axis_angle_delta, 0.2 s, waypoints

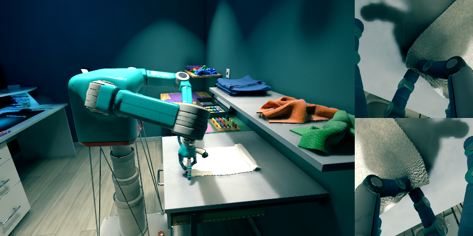R 328 -150 781, -14 0 -99, -98 -14 14, 0, tips 0 -14 121, 75 0 122, 0 0 123, -76 0 121. L 335 66 780, -14 0 -99, 98 -17 -14, 1, tips 0 14 120, 75 0 122, 0 0 123, -81 0 120. Base. Camera 267 -899 1298, 4 94 -33, 100 -5 -3

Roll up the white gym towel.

right position: 1.1 -0.1 0.9; rotation: 0.00 1.00 0.00 6.0; gripper: 0.0; thumb: 0.0 2.5 -1.7; index: 0.0 0.0 0.0; middle: 0.0 -3.5 -3.8; ring: 0.0 0.0 0.0
left position: 1.1 0.0 0.8; rotation: 0.04 1.00 0.04 5.9; gripper: 0.0; thumb: 0.0 -2.3 -1.6; index: 0.1 0.0 0.0; middle: 0.0 3.6 -3.9; ring: -0.5 0.0 -0.2
base: 0.0 0.0 0.0
